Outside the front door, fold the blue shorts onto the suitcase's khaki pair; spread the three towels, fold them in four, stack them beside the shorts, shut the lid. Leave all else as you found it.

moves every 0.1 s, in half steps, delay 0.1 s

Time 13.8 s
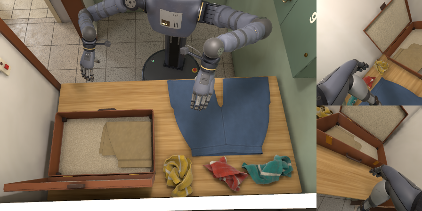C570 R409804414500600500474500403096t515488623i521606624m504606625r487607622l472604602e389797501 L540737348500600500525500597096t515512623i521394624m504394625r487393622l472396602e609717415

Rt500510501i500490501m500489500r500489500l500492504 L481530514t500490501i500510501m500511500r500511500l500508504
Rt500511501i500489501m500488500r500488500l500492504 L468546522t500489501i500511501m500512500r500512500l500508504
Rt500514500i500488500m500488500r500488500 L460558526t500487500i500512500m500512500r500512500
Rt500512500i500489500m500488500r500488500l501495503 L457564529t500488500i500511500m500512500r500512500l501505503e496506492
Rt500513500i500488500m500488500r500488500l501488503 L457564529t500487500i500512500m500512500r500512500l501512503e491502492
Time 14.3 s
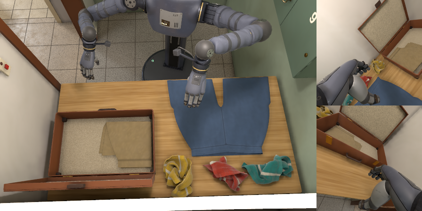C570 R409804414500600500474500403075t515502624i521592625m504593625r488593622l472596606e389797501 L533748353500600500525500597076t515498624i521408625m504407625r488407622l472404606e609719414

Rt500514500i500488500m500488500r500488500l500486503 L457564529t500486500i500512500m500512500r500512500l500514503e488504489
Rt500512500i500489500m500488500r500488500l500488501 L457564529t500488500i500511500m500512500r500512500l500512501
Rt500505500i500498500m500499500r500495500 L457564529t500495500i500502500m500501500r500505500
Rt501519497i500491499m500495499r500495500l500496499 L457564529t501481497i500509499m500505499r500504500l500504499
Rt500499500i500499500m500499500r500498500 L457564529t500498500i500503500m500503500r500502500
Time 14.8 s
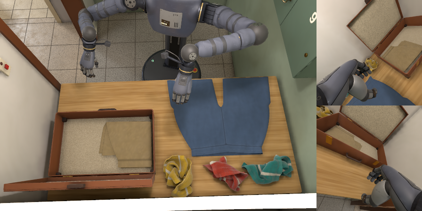C570 R409804414500600500474500403045t515518624i521578626m504578625r488577622l473580609e389797502 L521765360500600500525500597046t515482624i521422626m504421625r488423622l473420609e605720411

Rt501514497i500489498m500492499 L457564529t501487498i500510499m500507499e467504485
Rt499493501i500501500m500498500 L457564529t499507501i500499500m500502500
L457562529
L457564529
L457564529
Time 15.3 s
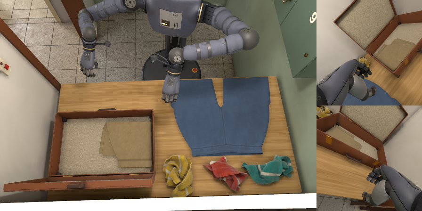C570 R409804414500600500474500403037t515521624i521574625m504574625r488575622l473577609e389797501 L509783368500600500526500597037t515478624i521427625m504426625r488425622l473423609e596722406

L457564529e450512481
L457564529e447512481
L457564529e445518482
L458562527e446522483
L465550523
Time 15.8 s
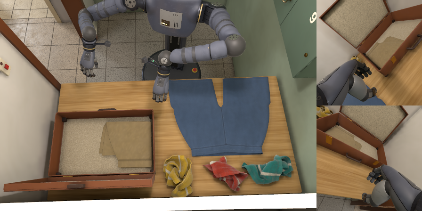C570 R409804414500600500474500403040t515520624i521574625m504574625r488575622l473577609e389797502 L497800376500600500526500597039t515480624i521426625m504426625r488425622l473423609e583726400

L477536516
L489518509
hold
L500500500
L500500500
B500500499
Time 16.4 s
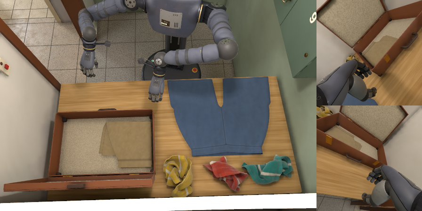C570 R409804414500600500474500403040t515520624i521574625m504574625r488575622l473577609e389797501 L493807379500600500526500597039t515480624i521426625m504426625r488425622l473423609e575730398

B500500489
B500500471
R498500503 B500500456
L495498504 B500500454
B500500464
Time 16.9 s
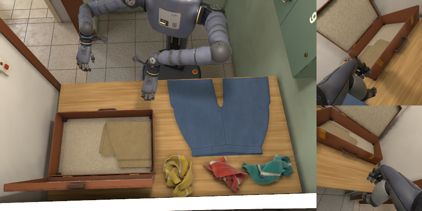C570 R401804425500600500466500406040t515520624i521574625m504574625r488575622l473577609e389797511 L481807382500600500534500594039t515480624i521426625m504426625r488425622l473423609e568730394

L501500498 B501500482
R506498494 L508500496 B506500497
B517500502
L501502496 B531500502
B544500501
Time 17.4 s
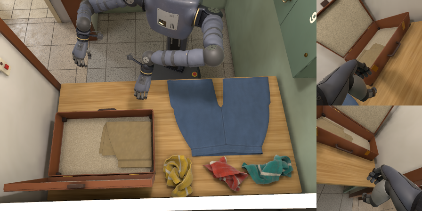C570 R396803427500600500461500408040t515520624i521574625m504574625r488575622l473577609e389797517 L475806381500600500539501592039t515480624i521426625m504426625r488425622l473423609e559730389

R494506494 B554500501
B560500500
B562500500
B561500500
B557500500
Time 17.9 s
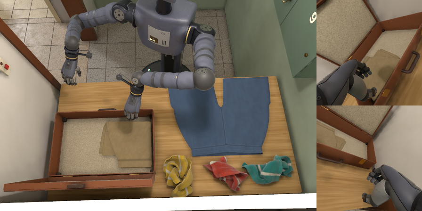C570 R384804398500600500461500408040t515520624i521574625m504574625r488575622l473577609e378797491 L462807352500600500539500592039t515480624i521426625m504426625r488425622l473423609e548730362

B550500500
B540500500
B528500501
B515500501
B504500502
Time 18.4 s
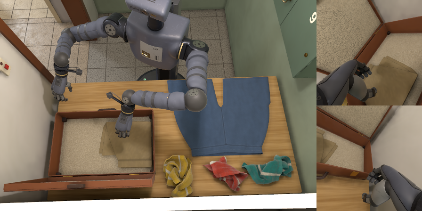C570 R375805376500600501461501408040t515520624i521574625m504574625r488575622l473577609e368797468 L454807331500600500539499592039t515480624i521426625m504426625r488425622l473423609e539730340

B499500505
B499500512
B500500519
B500500525
L502502497 B500500530
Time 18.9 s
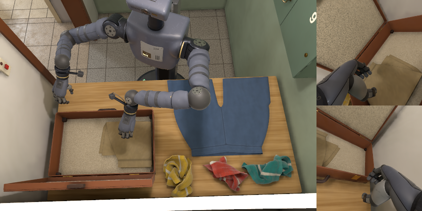C570 R379804372500600500465500406040t515520624i521574625m504574625r488575622l473577609e368797462 L459807329500600500535500594039t515480624i521426625m504426625r488425622l473423609e542730340

B500500536
R502498501 B500500541
B500500547
R502500497 B500500552
R501500498500498500500 L503500499 B500500556
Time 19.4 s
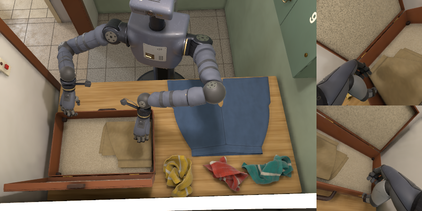C570 R392804354500600500480500402040t515520624i521574625m504574625r488575622l473577609e368797443 L478807324500600500520500598039t515480624i521426625m504426625r488425622l473423609e557730347

B500500560
R502500501 L502498501500498500500 B500500565
B500500569
B500500572
B500500575
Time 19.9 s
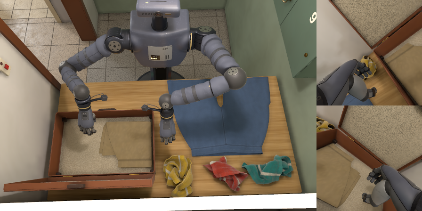C570 R419804331500600500505500400040t515520624i521574625m504574625r488575622l473577609e373797412 L510807322500600500495500600039t515480624i521426625m504426625r488425622l473423609e580730363

R502498501 L502500501 B500500578
B500500581
B500500583
B500500584
B500500585
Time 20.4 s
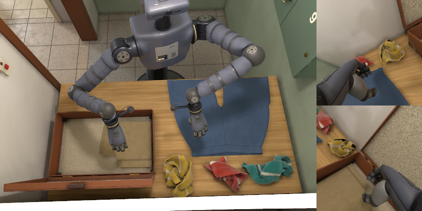C570 R459804312500600500534500406040t515520624i521574625m504574625r488575622l473577609e391797376 L548807331500600500466500594039t515480624i521426625m504426625r488425622l473423609e603730390

B500500586
B500500586
B500500586
B500500585
B500500584
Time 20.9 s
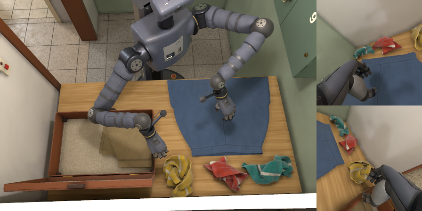C570 R506804306500600500563500422040t515520624i521574625m504574625r488575622l473577609e420797345 L584807352500600500437500578039t515480624i521426625m504426625r488425622l473423609e618730426

B500500583
B500500581
B500500578
B500500575
B500500572
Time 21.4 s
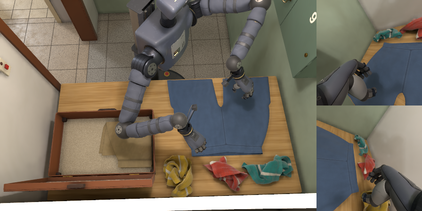C570 R550804314500600500583500444040t515520624i521574625m504574625r488575622l473577609e457797326 L611807382500600500417500556039t515480624i521426625m504426625r488425622l473423609e620730462

B500500569
B500500565
B500500561
L498500499 B500500556
R498500499 B500500551
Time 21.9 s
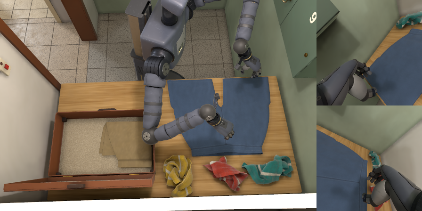C570 R582804330500600500594500467040t515520624i521574625m504574625r488575622l473577609e490797319 L625807411500600500406500533039t515480624i521426625m504426625r488425622l473423609e614730492

B500500546
B500500541
B500500536
B500500530
R498500499 B500500524
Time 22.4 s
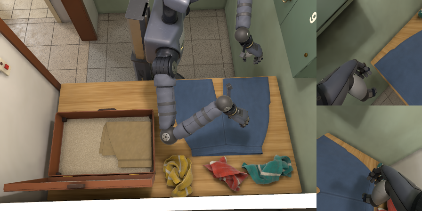C570 R601804345500600500598500482040t515520624i521574625m504574625r488575622l473577609e513797319 L629807431500600500402500518039t515480624i521426625m504426625r488425622l473423609e605730510

L499500497 B500500518
B500500512
R498498499 L499500497500502500500 B500500506
R498498499500502500500
L500498500
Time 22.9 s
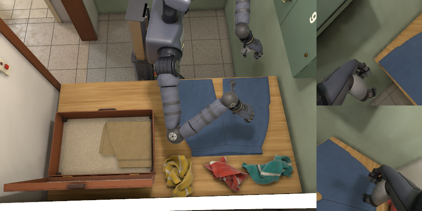C570 R606804349500600500599500487040t515520624i521574625m504574625r488575622l473577609e521797320 L630807437500600500401500514039t515480624i521426625m504426625r488425622l473423609e602730516

R500500500
hold
hold
R509508490t500505500i500496500m500496500r500495500l500496500 L509506494t500495500i500504500m500504500r500505500l500504500
R521516476500498500500 L519514489500498500500
R535526459500496500500i500496500m500496500l500496500 L534524482500496500500t500496500i500504500l500504500
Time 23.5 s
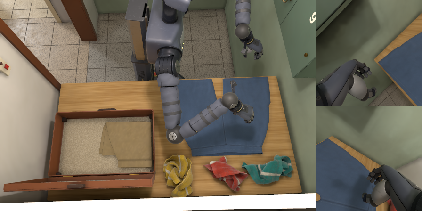C570 R607805348500600500599500486036t515522624i521573625m504572625r488573622l473575609e521797320 L632807436500600500401500514035t515478624i521428625m504428625r488428622l473425609e602731516

R545532448500494500500t501504499m500499500l500497500 L543532476500496500500t501491498i500504499l500503500
R547534445500494500500t501515497i500493499m500497500 L547534474500496500500t500500501i500501500
R547534445500494500500t501503499i500499500m500499500l500499500 L546534475500494500500t501491498i500504499m500502499l500501500
R547534445498494499500t501510498i500494499m500496499 L546532475t500504501i500499501m500501501e510528461
R547536445499494497500t499491502i500503501m500501501 L546532475499496497500m500500501e507526461
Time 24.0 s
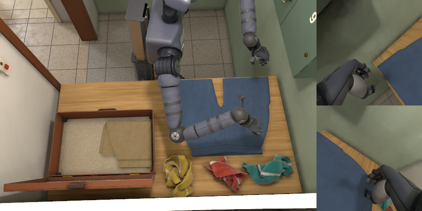C570 R619814334499600500600501492021t516532623i521567625m504568625r488570622l473572609e523799321 L643816429499600500400499510024t515470624i521433624m504431624r488430622l473428609e605738508

R547536445499496497500m500501501 L546532475499494497500e507530461
R546536446500496500500t499491502 L546534475500494500500e506534458
R543540447500494500500m500501500 L545538477500496500500
R541546450498494499500 L542542477498496499500
R536552454498494499500 L539546478498494499500
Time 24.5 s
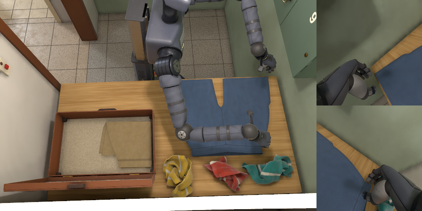C570 R631825319499600501600501497030t515524624i521569626m504569626r488570622l473572609e532801324 L655826423499600500400499505030t515475624i521431625m504431626r488430622l473428609e607747497

R531554458498492499500 L535550480
R522548467 L526544486501496498500
R516534477499496497500 L518532491501496498500
R507518490 L509516494
hold
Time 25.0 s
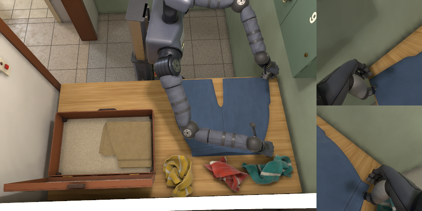C570 R638837310500600500600500502030t515524625i521569626m504569625r488570622l473572609e539803328 L663837418500600501400500501030t515476624i521431626m504431626r488430622l473428609e607758488

hold
hold
hold
R498504499 L500504500
R497508501 L499508502
R497514501 L497516501e501520506
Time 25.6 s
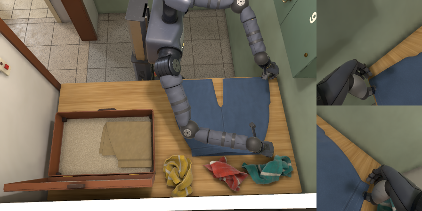C570 R638837310501600500600499502030t515524625i521569626m504569625r488570622l473572609e539803328 L663837418500600500400500501030t515476624i521431625m504431626r488430622l473428609e607759488

R497520501 L497520501
R497524501 L497522501
R496522502 L498522499
R497516501 L498518499
R499512502 L497512501
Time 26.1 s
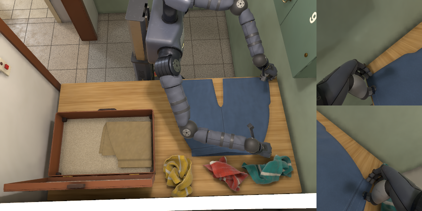C570 R637842310500600500600500502030t515524625i521569626m504569625r488570622l473572609e537805329 L663842418500600500400500501030t515476624i521431625m504431626r488430622l473428609e607764488

L499506502
hold
hold
hold
R500502500 L500502500
R500506500 L500504500
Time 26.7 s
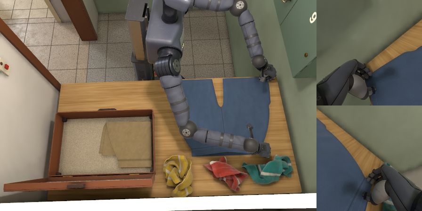C570 R637844310501600500600499502030t515524625i521569626m504569625r488570622l473572609e537806329 L662844418500600500400500501030t515476624i521431626m504431626r488430622l473428609e607765487

hold
hold
hold
R500500500 L500502500
R500502500 L500504500
hold
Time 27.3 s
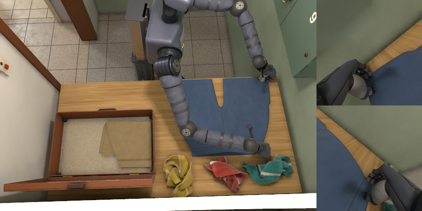C570 R637845310501600500600499502030t515524625i521569626m504569625r488570622l473572609e537806329 L662845418500600500400500501030t515476624i521431625m504431626r488430622l473428609e607765487

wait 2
R499502502 L499502502
R499504502 L499504502
hold
R500502500
L500500500
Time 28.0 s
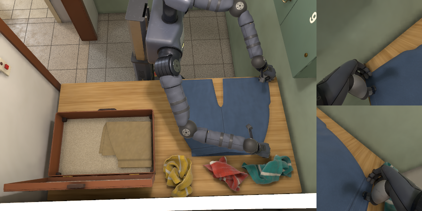C570 R637845310501600500600499502030t515524624i521569626m504569625r488570622l473572609e537806329 L662846418500600500400500501030t515476624i521431626m504431626r488430622l473428609e607766487

hold
hold
R500502500 L500502500
R500504500 L500504500e501512503
Rt501500500
R500504500
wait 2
